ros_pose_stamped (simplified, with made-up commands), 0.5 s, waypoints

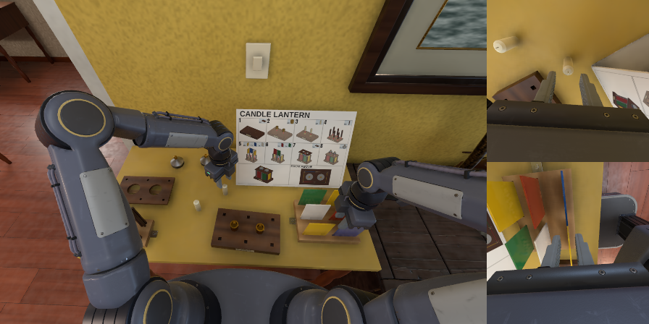R 308 -264 954, 0 0 -100, -100 0 0, 22. L 466 93 894, 0 0 -100, 80 -59 0, 37. Base. Camera 48 3 1529, 62 3 -78, 5 -100 0
right_pose: {position: {x: 0.3077, y: -0.2645, z: 0.9545}, orientation: {x: -0.708, y: 0.706, z: 0.002, w: 0.000}}
right_gripper: {position: 0.0224}
left_pose: {position: {x: 0.4657, y: 0.0935, z: 0.8942}, orientation: {x: 0.893, y: 0.450, z: 0.000, w: 0.002}}
left_gripper: {position: 0.0375}
base: {forward: 0.0000, left: 0.0000, turn_left: 0.000}

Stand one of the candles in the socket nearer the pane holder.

right_pose: {position: {x: 0.3077, y: -0.2645, z: 0.9544}, orientation: {x: -0.708, y: 0.706, z: 0.002, w: 0.001}}
left_pose: {position: {x: 0.4668, y: 0.0946, z: 0.8354}, orientation: {x: 0.802, y: 0.597, z: -0.002, w: 0.000}}
base: {forward: 0.0001, left: 0.0000, turn_left: 0.000}
